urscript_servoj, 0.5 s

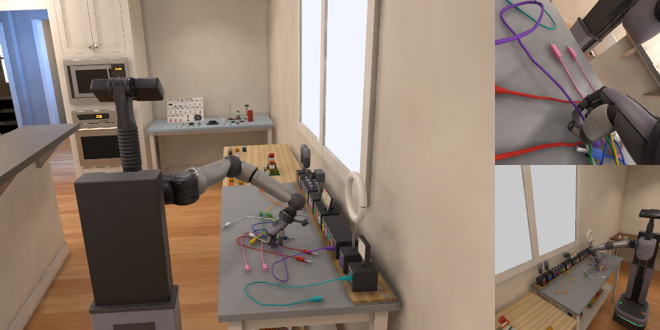R joints 93 30 -63 85 -117 93 -33, 185 -483 810, 0 0 -100, -25 97 0, 0, tips 14 35 90, 16 42 91, 5 37 53, -8 36 48. Torso joints 749. Base. Camera -1206 -336 1582, 96 -3 -29, -5 -100 -4
servoj([1.6214, 0.5320, -1.1076, 1.4843, -2.0412, 1.6219, -0.5773])
rq_move(255)
set_thumb([0.014, 0.035, 0.090])
set_index([0.016, 0.042, 0.091])
set_middle([0.005, 0.037, 0.053])
set_ring([-0.008, 0.036, 0.048])
set_torso([0.749])
set_base([0.000, 0.000, 0.0000])

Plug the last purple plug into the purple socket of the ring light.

servoj([1.7422, 0.4648, -1.2615, 1.5498, -2.1107, 1.7273, -0.5932])
set_thumb([0.017, 0.048, 0.082])
set_index([0.019, 0.030, 0.082])
set_middle([0.005, 0.038, 0.052])
set_base([0.000, 0.000, 0.0001])
